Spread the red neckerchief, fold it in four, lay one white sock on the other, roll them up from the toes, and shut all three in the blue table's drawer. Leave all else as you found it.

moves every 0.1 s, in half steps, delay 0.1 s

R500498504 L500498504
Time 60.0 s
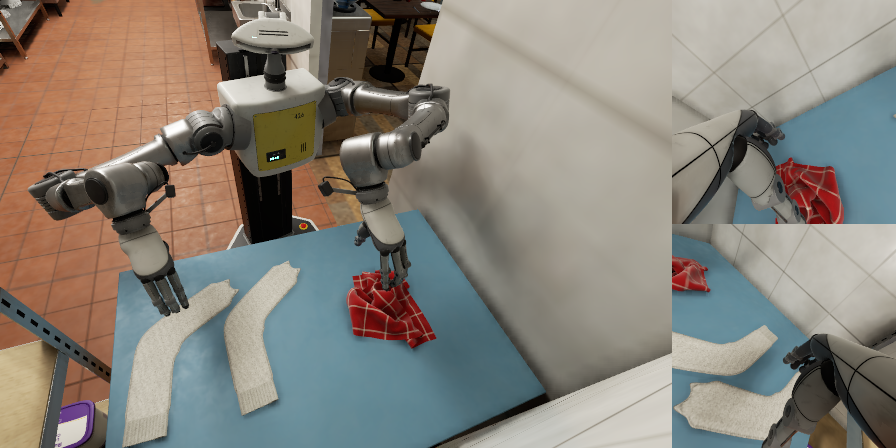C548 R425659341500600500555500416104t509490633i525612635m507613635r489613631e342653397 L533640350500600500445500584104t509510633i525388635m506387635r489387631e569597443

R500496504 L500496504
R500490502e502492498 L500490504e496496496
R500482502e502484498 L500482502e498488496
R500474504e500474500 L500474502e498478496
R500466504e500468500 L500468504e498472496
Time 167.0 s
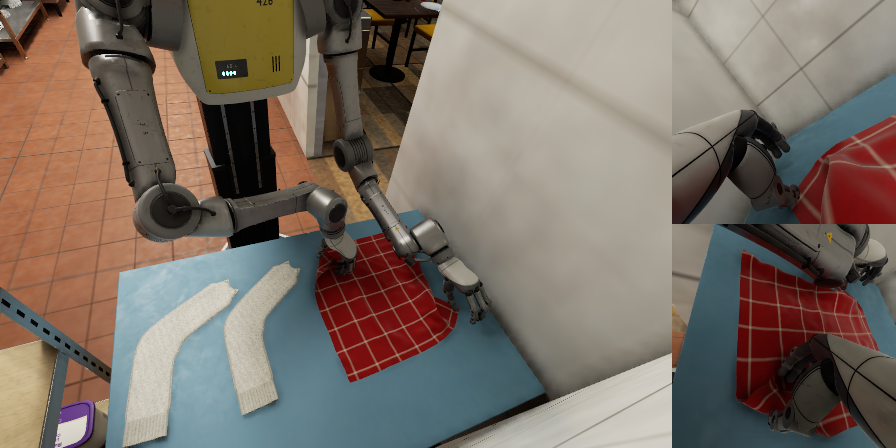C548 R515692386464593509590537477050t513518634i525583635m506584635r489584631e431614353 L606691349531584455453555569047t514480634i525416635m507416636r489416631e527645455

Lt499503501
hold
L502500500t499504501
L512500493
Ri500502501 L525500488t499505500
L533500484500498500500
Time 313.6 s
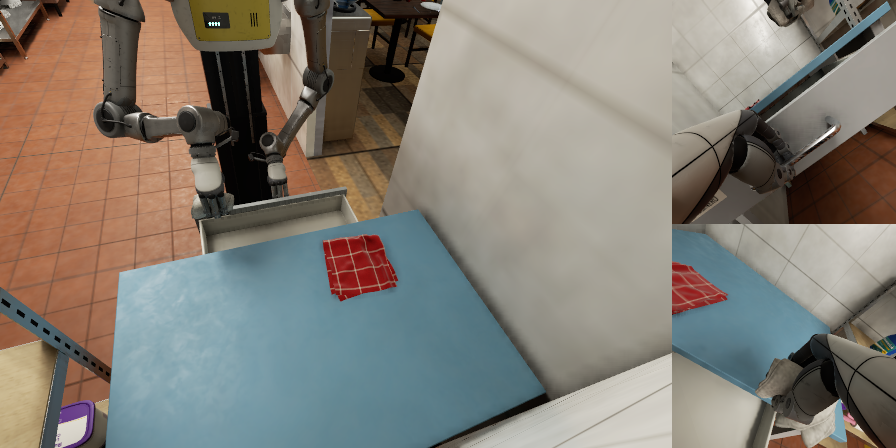C548 R435666406500600500528500404011t516537634i525563635m506564635r488562632e351641466 L463723477513591460472542586003t517456633i525437635m507437635r488436631e495645579

Rt501515495 L469494568t503470485
Rt501515495 L475494550t503470485
Rt501515495 L484496529t503469485
Rt501515495 Lt503470485
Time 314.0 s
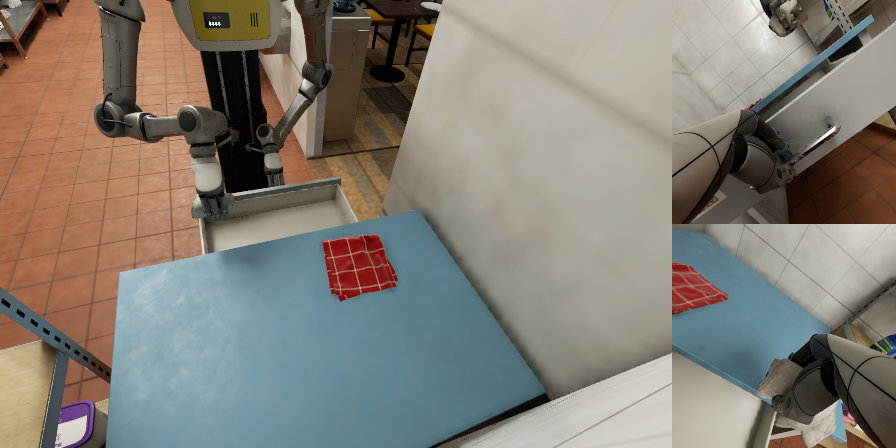C548 R435666406500600500528500404011t516537634i525563635m506564635r488562632e352641466 L458723489513591460472542586003t517456633i525437635m507437635r488436631e494642586

Rt501515495 Lt502470485
Rt501515495 L494494500t502470485
Rt501515495 Lt502470485
Rt501515495 Lt502470485
Rt501515495 Lt501484494i498509497m499505498r500502499
R498496502t501515495 L494492502t500501500i500501500m500501500r500501500
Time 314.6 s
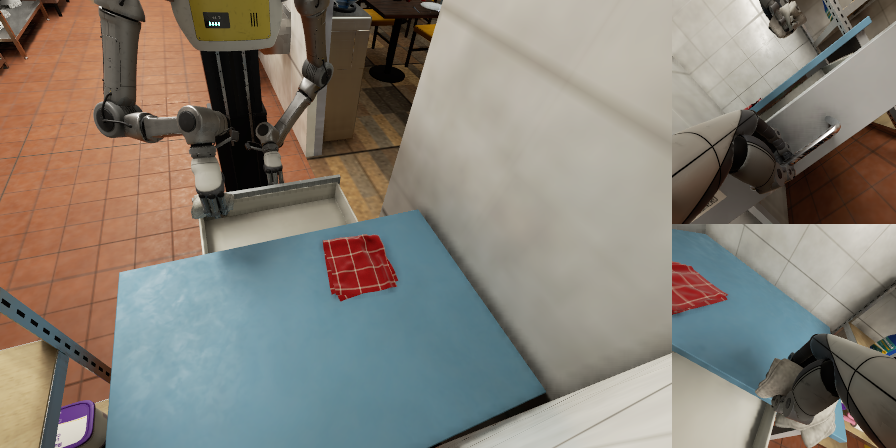C548 R435666406500600500528500404011t516537634i525563635m506564635r488562632e352641466 L458723490513591460472542586003t517456633i525437635m507437635r488436631e494642586

R498496504t501515495 Li500499500m500499500r500499500
R498494504t501515495 L494492502
Rt501515495 L493478509t500499499i500499499m500499499r500499500
R498498502t501515495 L489454519t500499499m500499499r500498500
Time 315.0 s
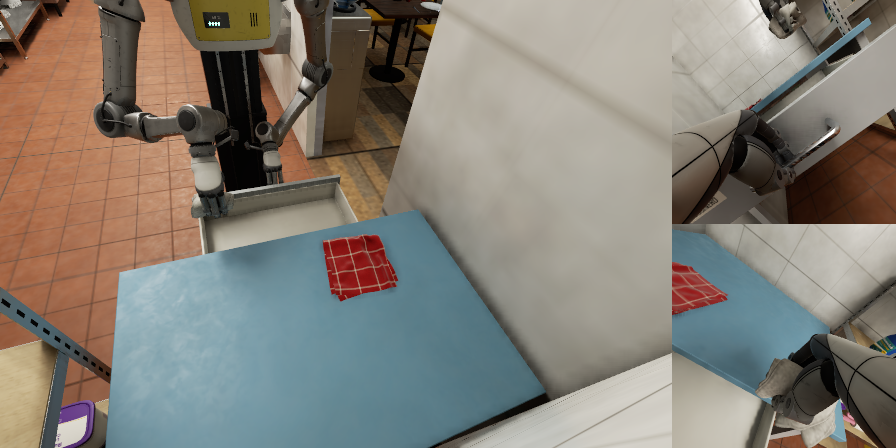C548 R435665406500600500528500404011t516537634i525563635m506564635r488562632e352641466 L457721490513591460473542586010t517460634i525434635m507435636r488435631e494642587

R500502506t501515495 L496430522502500502500t500503499i500496499m500496499r500495500
R499508514500498500500t501515495 L511416515504500504500t498509500i500493500m500493500r500492500
R500512524500496500500t501515495 L536412496508498503500t498509501i500494501m500495501r500495500
R498516534500494500500t501515495 L558420474512496503500i500498501e518480529
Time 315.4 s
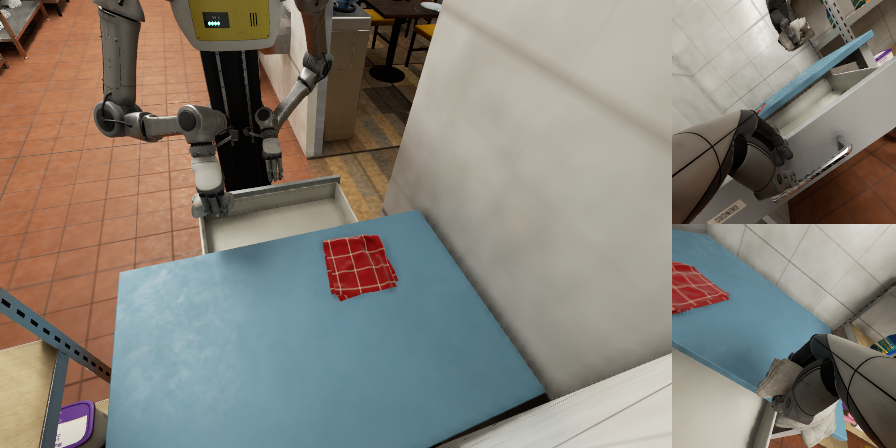C548 R435667408500600500529500404011t516537634i525563635m506564635r488562632e351642468 L459706493511592463471538588021t516466634i525429635m507429635r488428631e495636598

R499520542500492500500t501515495 L573428459514496505500t499503501r501501500
R499520544500492500500t501515495 L581434454514496505500m499500500
R499520544500492500500t501515495 L581432454514496503500t500501500e539504481
R499518544500494500500t501515495 L581432454514496503500e554508466
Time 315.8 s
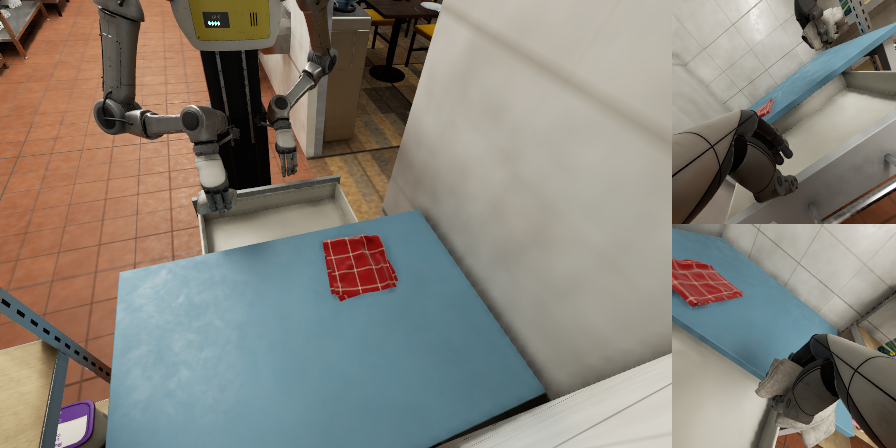C548 R435672418500600500535500406011t516537634i525563635m506564635r488562632e347643474 L477690483508597475468526591024t515469634i525429635m506429635r489429631e501635597

R499518544500494500500t501515495 L575434457514498503500
R499516542500494500500t501515495 L573436459514498503500
R499514536500494500500t501515495 L562444464512498503500
R498510528500494500500t501515495 L550456472510496503500
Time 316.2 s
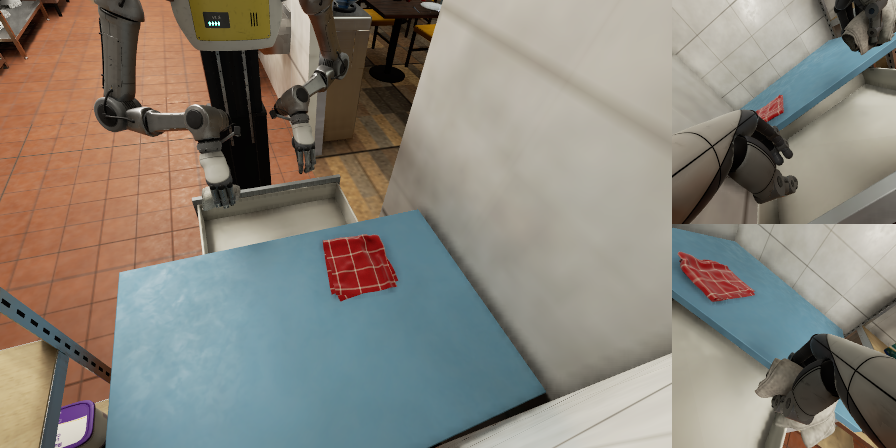C548 R435675425500600500539500408011t516537634i525563635m506564635r488562632e345644480 L490679476505599484466517593024t515469634i525429635m506429635r489429631e513636588

R497506520t501515495 L531470484
Rt501515495 L516484493504498500500
Rt501515495 L502494500502500498500
Rt501515495
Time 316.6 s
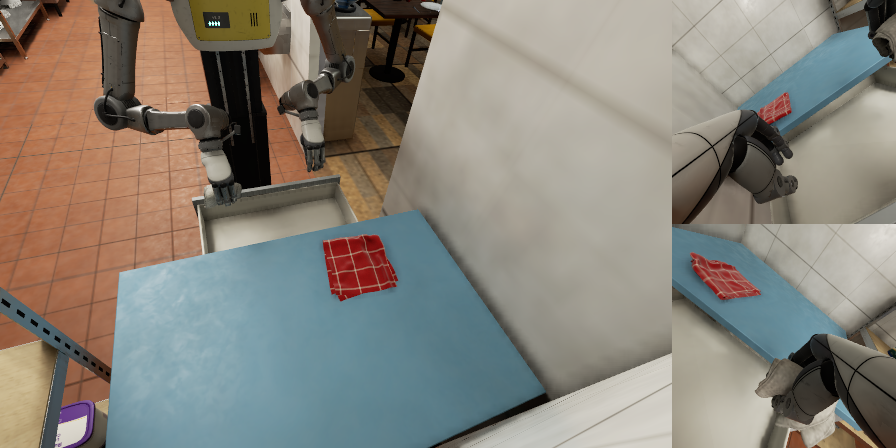C548 R434676427500600500540500408011t516537634i525563635m506564635r488562632e344644481 L494676474504599487465513593024t515469634i525429635m506429635r489429631e517637585

Rt501515495
R500500502t501515495
R502520502t501515495
R504548504t501515495e496500506
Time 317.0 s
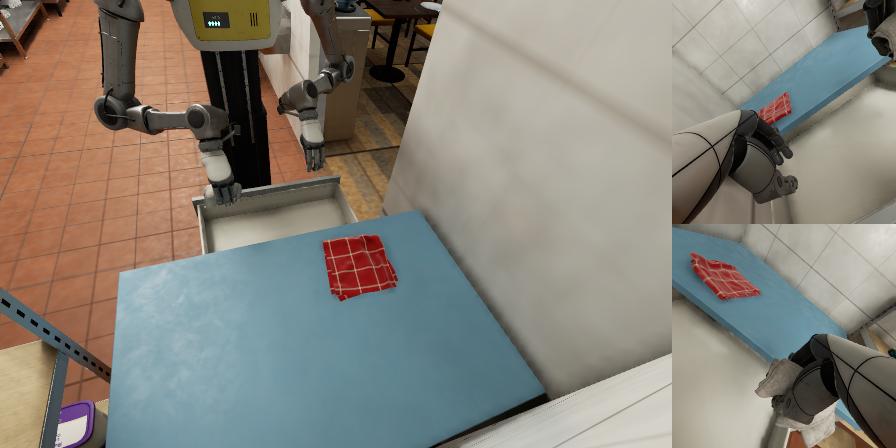C548 R435678427500600500540500408011t516537634i525563635m506564635r488562632e344644482 L494676474505599487465514593024t515469634i525429635m506429635r489429631e516637585

R506574506t501515495
R506590506t501515495
R506600506t501515495 L500500500
R504604504t501515495e511508517
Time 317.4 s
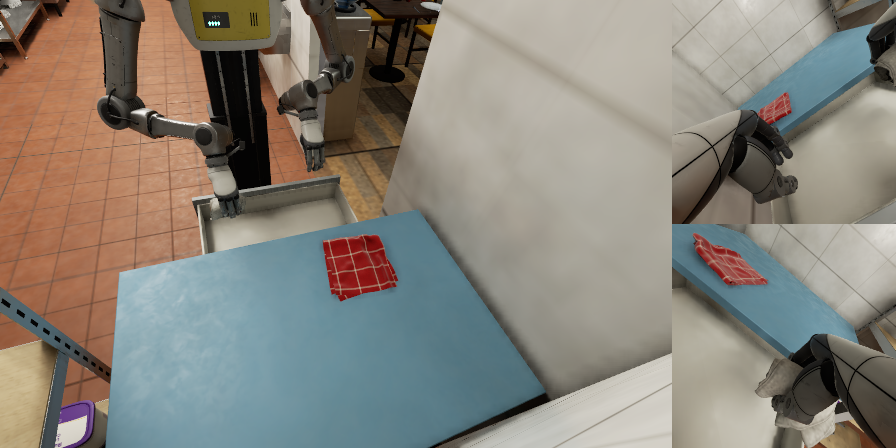C548 R436695428499600500540500408011t516537634i525563635m506564635r488562632e345645485 L494676474505599487465514593024t515469634i525429635m506429635r489429631e516637585

R504604504t501515495e513508513
R500602502t501515495e517508511 L498498502
R498594502t501515495
R498584502t501515495
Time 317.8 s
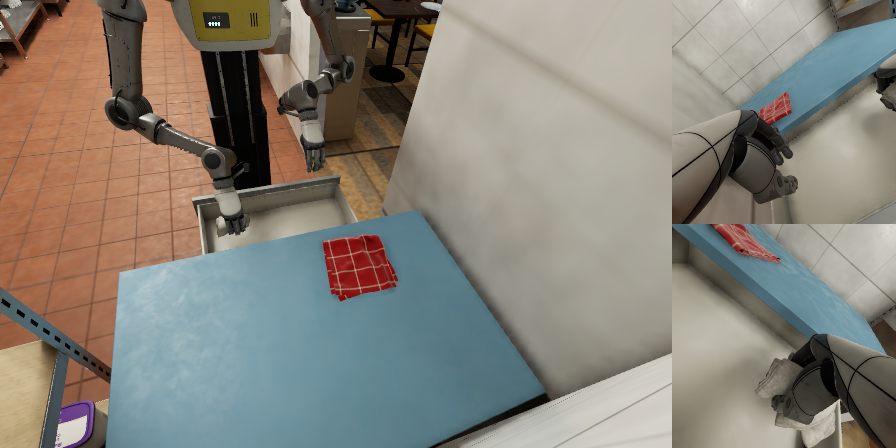C548 R437716428499600500540500408011t516537634i525563635m506564635r488562632e349647487 L494676474505599487465514593024t515469634i525429635m506429635r489429631e516637584

R498566502t501515495
R500548502t501515495
R498528502t501515495
Rt501515495
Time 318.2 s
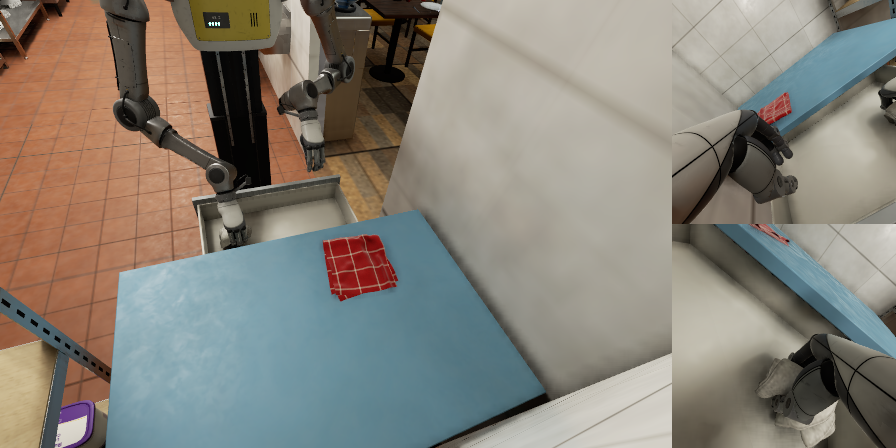C548 R437728428500600500540500408011t516537634i525563635m506564635r488562632e353648489 L494676474505599487465514593024t515469634i525429635m506429635r489429631e516637584

Rt501515495
Rt501515495
Rt501515495
Rt500509497i500497499m500501500r500503500
Rt497490500i500514501m500515501r500515501
R500496500t495473501i500529501m500523501r500528500
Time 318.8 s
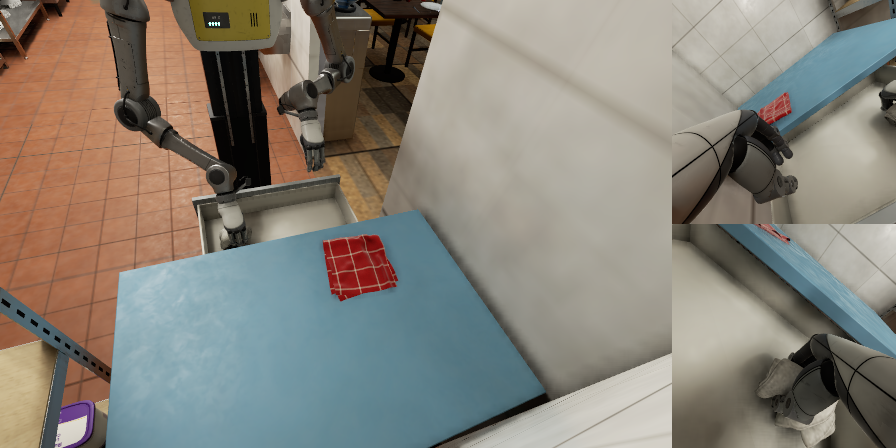C548 R437728428500600500540500408013t516537633i525565635m506566635r488564632e353648489 L494676474505599487465514593024t515469634i525429635m506429635r489429631e516637585

Rt495470501i500530500m500527500r500530499
R500494502t496476499i500520499
R498494502t499490499i500507499m500510499
Rt500498500
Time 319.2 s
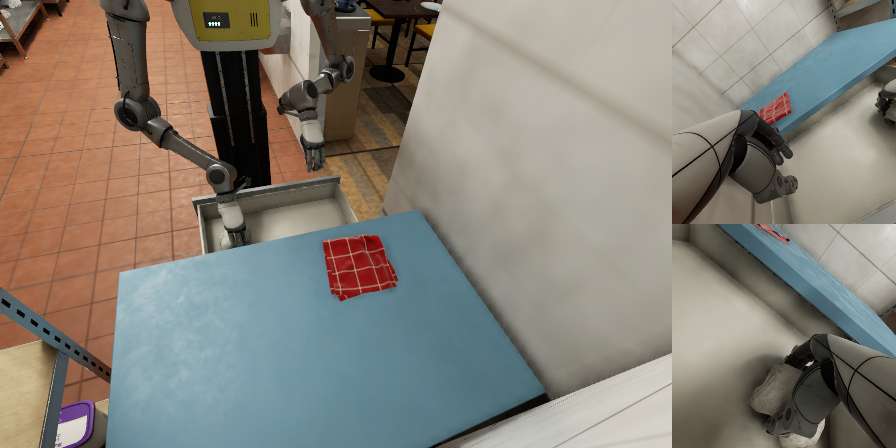C548 R437727428500600500540500408075t511505634i525596635m506595636r488596632e353648489 L494676474505599487465514593024t515469634i525429635m506429635r489429631e516637584

R498496500t500501500m500501500
R500496502
R500494502
hold
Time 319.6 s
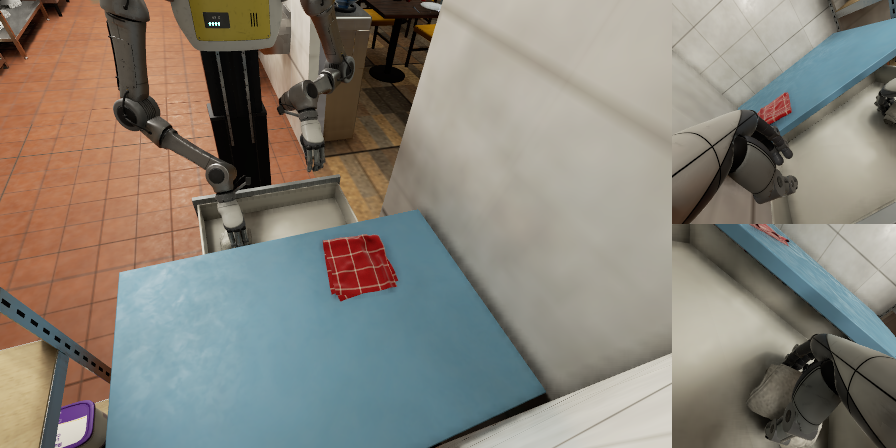C548 R437726428500600500540500408074t511506634i525596635m506596635r488597632e352648489 L494676474505599487465514593024t515469634i525429635m506429635r489429631e516637584

R498496500
R498482500
R498462500e483494491
R498444502e479492489
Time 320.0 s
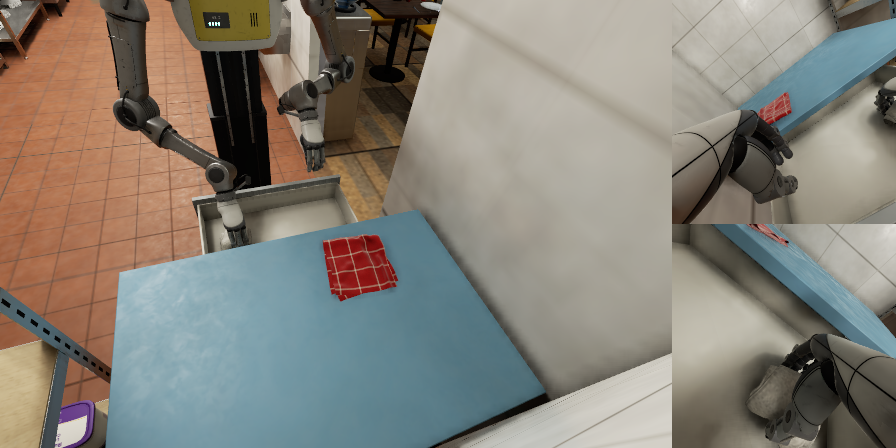C548 R437724428500600500540500408074t511506634i525596635m506596635r488597632e351647489 L494676474505599487465514593024t515469634i525429635m506429635r489429631e516637584

R498432502e479492489
R500428502
R500434500
R500454502
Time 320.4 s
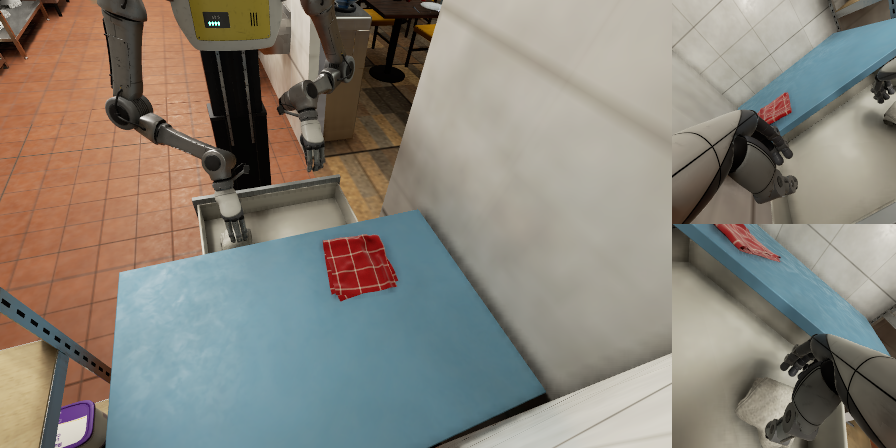C548 R437709428500600500540500408074t511506634i525596635m506596635r488597632e347646487 L494676474505599487465514593024t515469634i525429635m506429635r489429631e516637585

hold
hold
hold
hold
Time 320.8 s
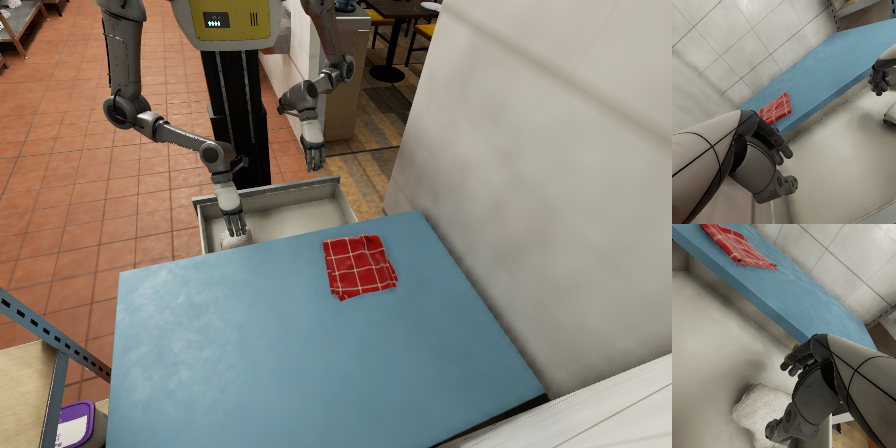C548 R437706428500600500540500408074t511506634i525596635m506596635r488597632e347646487 L494676474505599487465514593024t515469634i525429635m506429635r489429631e516637585

R498498500
Le478506508
Le443512518
Le415516524
Le403516523
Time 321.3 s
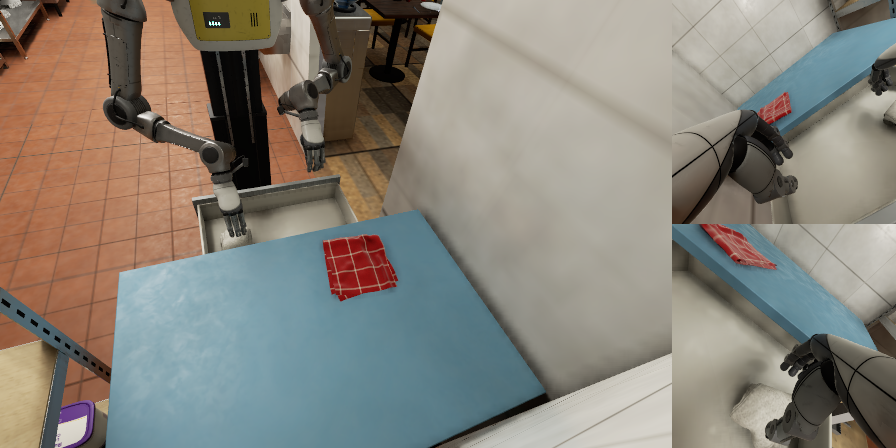C548 R437706428500600500540500408074t511506634i525596635m506596635r488597632e347646487 L494676474504599487465513593024t515469634i525429635m506429635r489429631e507639587

Le407514517
hold
hold
hold
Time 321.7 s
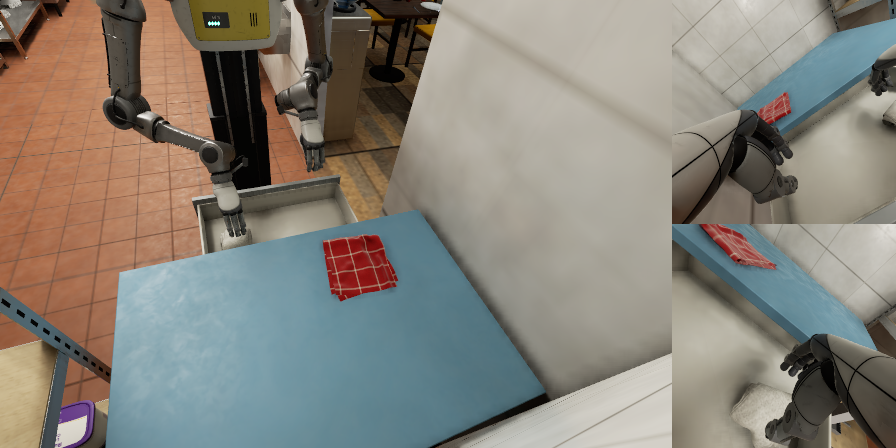C548 R437706428500600500540500408074t511506634i525596635m506596635r488597632e347646487 L494676474505599487465513593024t515469634i525429635m506429635r489429631e495640589

hold
hold
R498466502t500502500i500497500m500498500r500499500 Lt500502500i499498500m500498500r500498500
R500434502t501506500i500494500m500494500r500495500 L500500500t499505500i499495500m500495500r500494500
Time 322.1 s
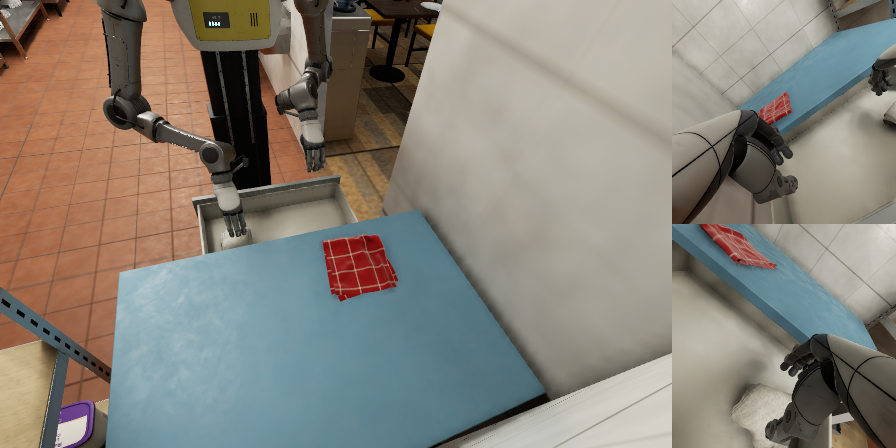C548 R437706428500600500540500408074t511506634i525596635m506596635r488597632e346646487 L494676474505599487465514593024t515469634i525429635m506429635r489429631e495640589

R512412497500498500500t501509500i500491500m500491500r500492500e500494476 L508500493500502500500t499509500i500492500m500491500r500491500
R526410494t502510500i500495500m500490500r500490500e515496463 L521498483502504502500t498510500i500490500m500490500r500489500
R549420487500494500500t501504500i500495500m500495500r500495500 L547492461504506502500t499508500i500492500m500492500
R567438483500492500500t501503500i500496500m500496500r500495500 L572488439508510501500
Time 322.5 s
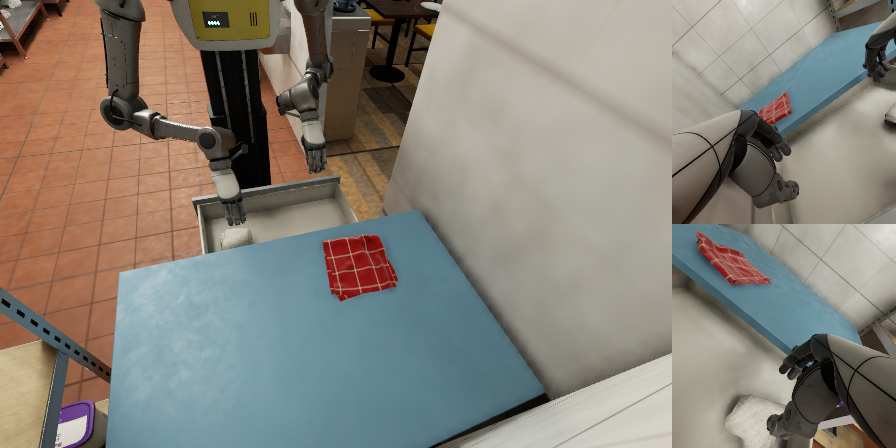C548 R442687427501600500542500409054t513516634i525587635m506586636r488587632e349645481 L498675470504599489467512594046t513480634i525418635m506418635r489417631e501641585

R581448478500490500500i500497500m500499500 L585486426510512503500
R583454478500490500500t500508499i500495499m500497499 L587484424510512503500
R583456480500490500500t500501500i500499500m500499500 L583484424508512503500
R583458480500492500500t500504500i500497500m500498500 L579484426508512501500
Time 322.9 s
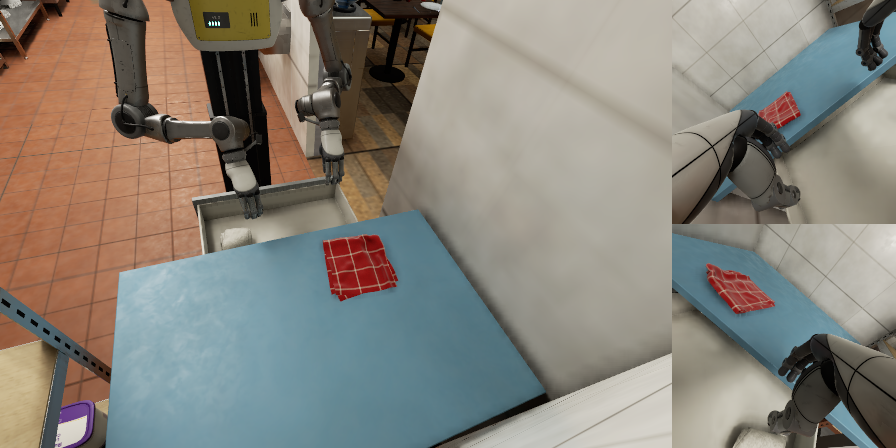C548 R457679422500600500547500412047t514520633i525583635m506583635r488584632e364645471 L514674456501600495474505597049t513482634i525416635m506416636r489416631e522640566

R589466476500494500500t499497501i500501501m500501501e582484444 L575490425506514502500
R594478473m500501500e575468421 L569498421504514502500
R598494469e572454409 L561506420502514500500
R600508465e581456432 L551512420500516500500
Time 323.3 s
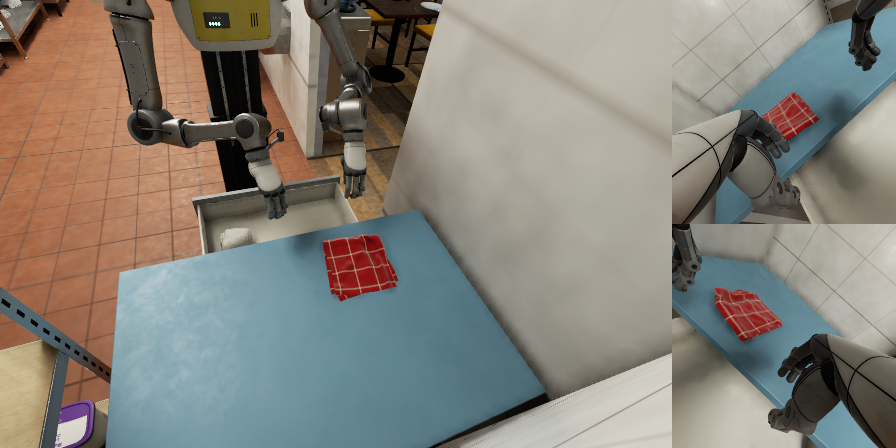C548 R478673416499600500550500414050t513518634i525583636m506584635r488584632e381639457 L531673438499600500485500599049t513482634i525416635m506416636r489416631e536635549

R600516463500502498500e594464463 L545516423498516500500
R600516467500504498500e601468483 L543518425498516498500
R598516469e601464489 L541518427498514498500
R592516470498504496500e596460491 L537516431498514498500
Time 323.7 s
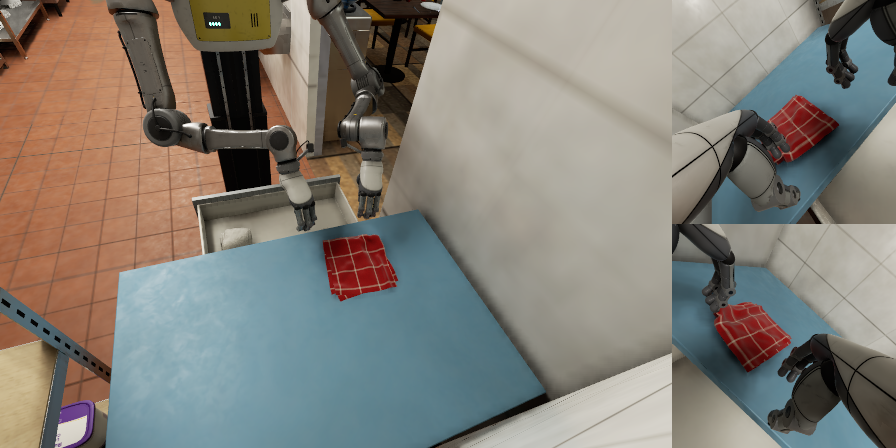C548 R500677409499600501549501413050t513518634i525583636m506584635r488584632e401632451 L541677422500600500497500600049t513482634i525416635m506416636r489416631e543629534

R574514475e577458487 L528514442498512500500
R553510482e557460482 L521510456498508500500
R525504490e531474486 L509504479498504498500
Re514490493 L500500494498502498500
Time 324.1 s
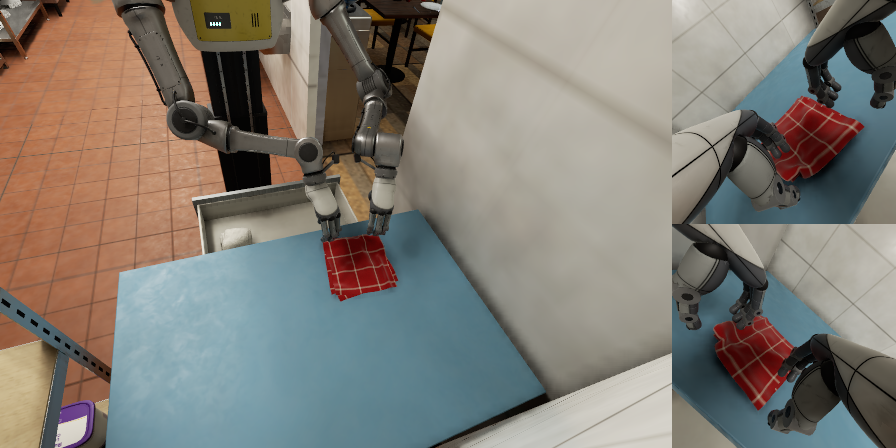C548 R512680405499600500548500412050t513518634i525583636m506584635r488584632e413624449 L546680412499600500503500600049t513482634i525416635m506416636r489416631e545626525

hold
hold
L498498502
hold
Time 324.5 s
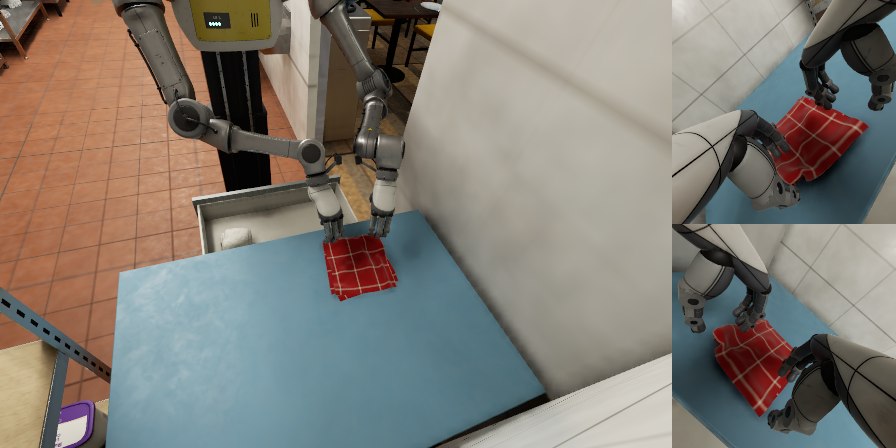C548 R512680405500600500548500412050t513518634i525583636m506584635r488584632e413624448 L546680412500600499504501600049t513482634i525416635m506416636r489416631e545626525

L496498502
R496498500 L494498502
R496498500
hold
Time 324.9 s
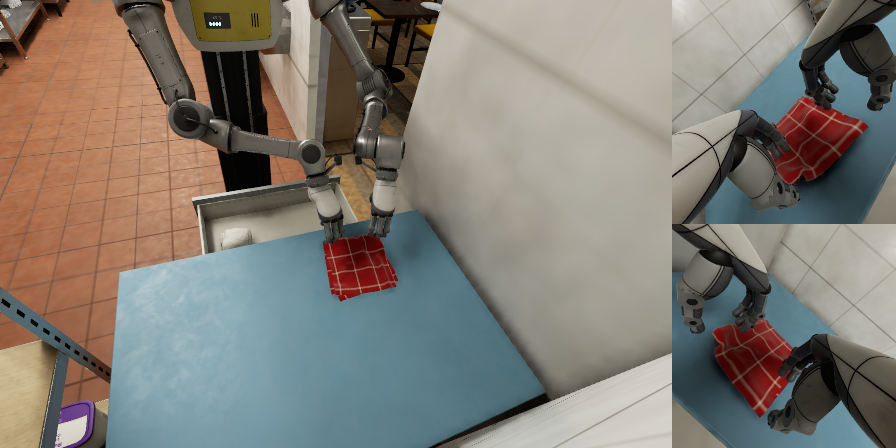C548 R512680405500600500548500412050t513518634i525583636m506584635r488584632e413624448 L545680412500600499504501600049t513482634i525416635m506416636r489416631e545626525

hold
hold
R500514502498500498500e508492493 L496514498498500500500
R504530504496500498500e507488491 L492530497494500500500
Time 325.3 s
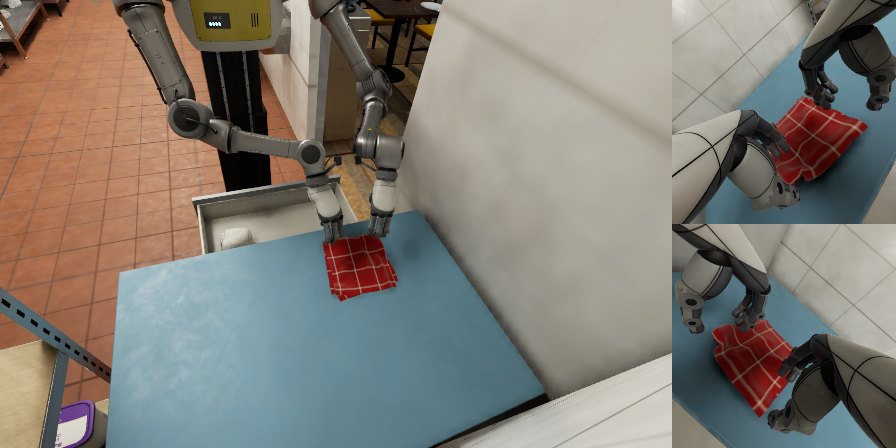C548 R513682405501600499547499412050t513518634i525583636m506584635r488584632e413624448 L545682412499600499504501600049t513482634i525416635m506416636r489416631e544626525

R504538504494500496500e509488489 L490538497492500501500
R504538504494500496500e512490493 L490538497492500499500
R504536502492500497500e514488495 L492536495492500499500
R504534502494500496500e518488497 L490536497492500499500
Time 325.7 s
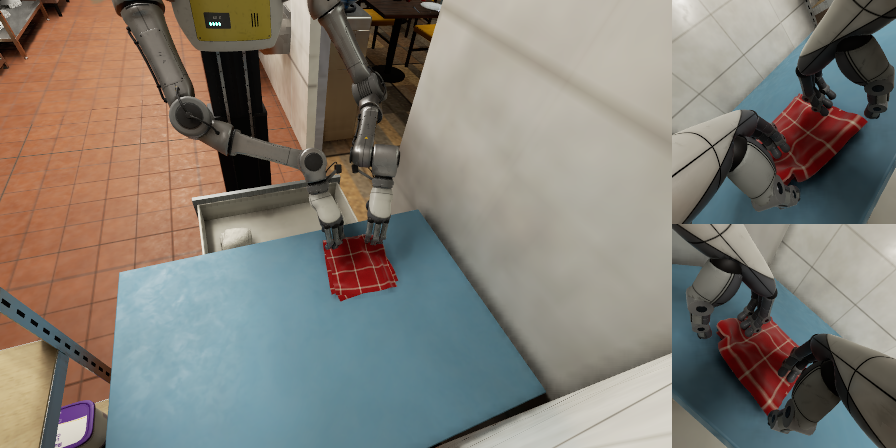C548 R514689405502600494547494412050t513518634i525583636m506584635r488584632e415622446 L544689410500600494504506600049t513482634i525416635m506416636r489416631e540630526

R504532504496500496500e516492501 L492532497
R502524504496500496500e514494503 L492526499494500500500
R500512502 L494512498496500500500
hold
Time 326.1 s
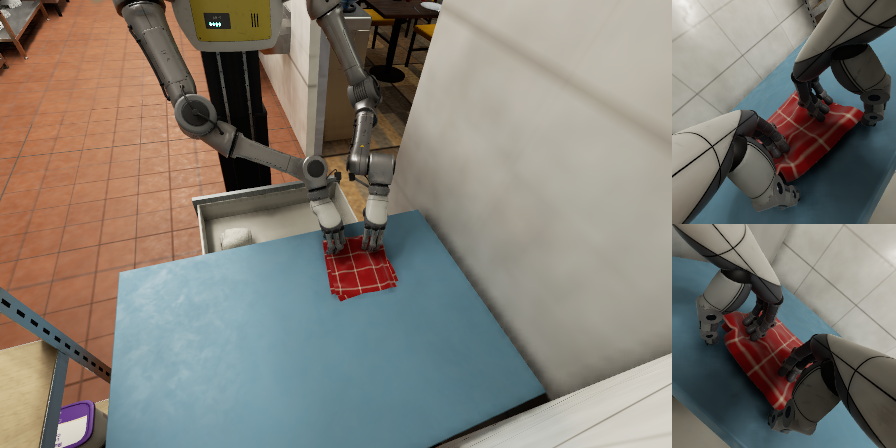C548 R515694405504600491547490412050t513518634i525583636m506584635r488584632e417621446 L543695410499600490504510599049t513482634i525416635m506416636r489416631e537632526

hold
hold
R500500500498500498500t500502500i500497500m500498500r500498500 L498502498498500500500t501497500i500502500m500502500r500501500
R500502498t501506500i500494500m500495500r500495500e508492495 L498502496t501494500i500505500m500505500r500505500
R500502496498500498500t501506500i500494500r500495500e507488491 L498502496496500500500m500505500
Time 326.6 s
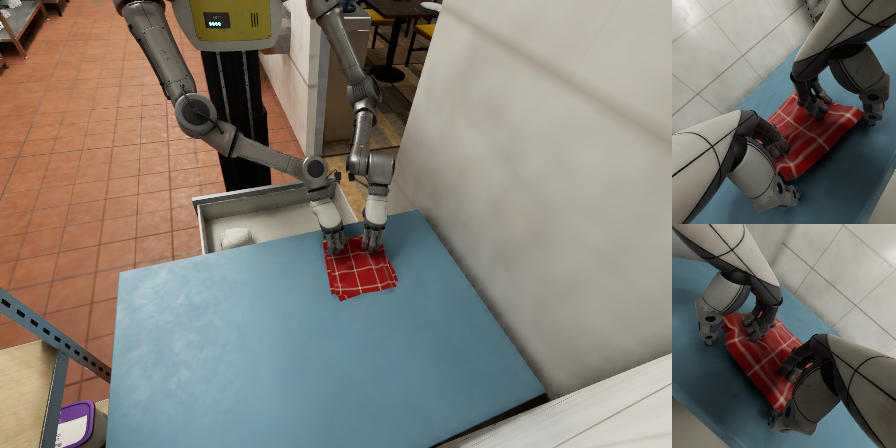C548 R516694405505599491547490412048t513518634i525582636m506583635r488583632e417620446 L543694409500599490504510599049t513482634i525417635m506417635r489416631e537632525

R500502494498500498500i500494500m500495500r500494500e507490491 L498502494i500505500m500505500r500504500
R500502494496500498500t501505500i500494500m500495500r500494500e508492495 L498502496496500500500t501495500i500505500m500505500r500504500
R500502496496500498500t501505500i500494500m500495500r500494500e506492496 L498502496494500500500i500505500m500505500r500504500
R498502494496500498500t501506500i500494500m500495500r500494500e506492496 L498504496494500500500t501495500i500505500m500505500r500504500
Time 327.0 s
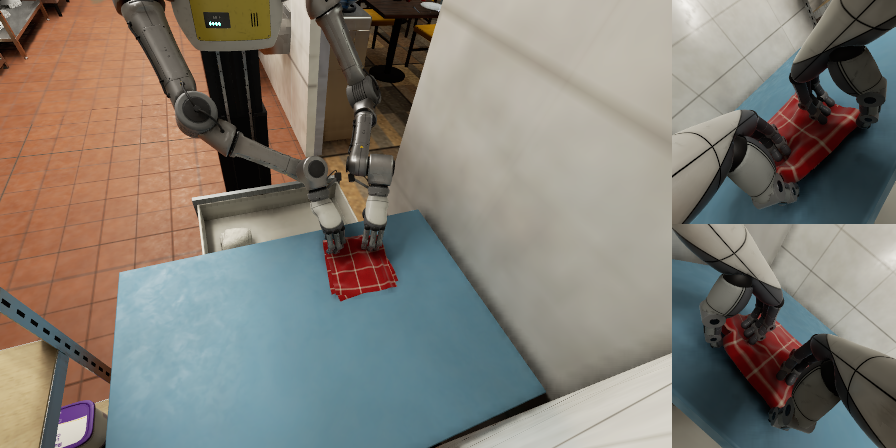C548 R516694404506599489547488413036t514522635i525573636m506575635r488575632e418618444 L543694408499599487504513599035t514476634i525425635m506425636r489423631e537632525

R498502496494500496500t501506500i500494500m500495500r500494500e506494496 L498504496494500500500t501495500i500505500m500505500r500504500
R500502494494500496500t501506500i500494500m500495500r500494500e506494498 L498504496494500498500t501495500i500505500m500505500r500504500
R500504496494500496500t501506500i500494500m500495500r500494500e506494498 L498504496492500499500t501495500i500505500m500505500r500504500
R500504496492500497500t501506500i500493500m500495500r500494500e506496500 L498504496490500501500t501495500i500505500m500505500r500504500
